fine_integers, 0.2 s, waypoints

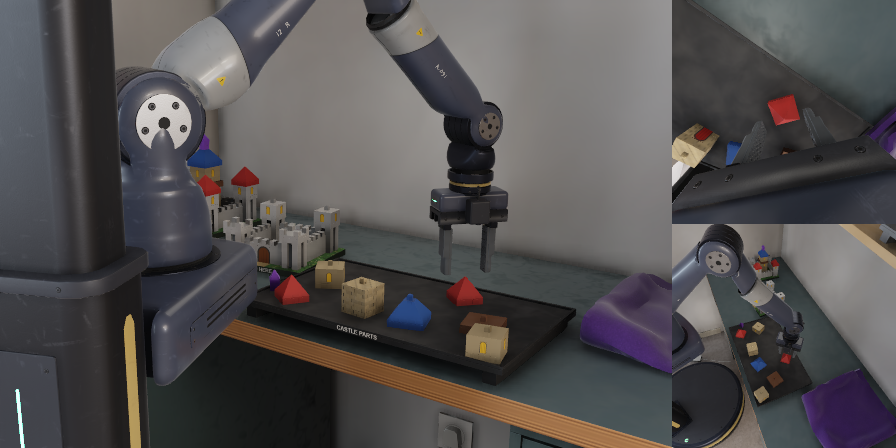R 415 -358 821, 1 0 -100, 46 -89 0, 56. Base. Camera -829 -439 1202, 94 22 -25, 23 -97 1
41542,-35795,82107,-30541,-7355,-87,5592,0,0,0

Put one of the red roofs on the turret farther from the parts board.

41495,-35800,81752,-30540,-7354,-89,5592,-7,4,0
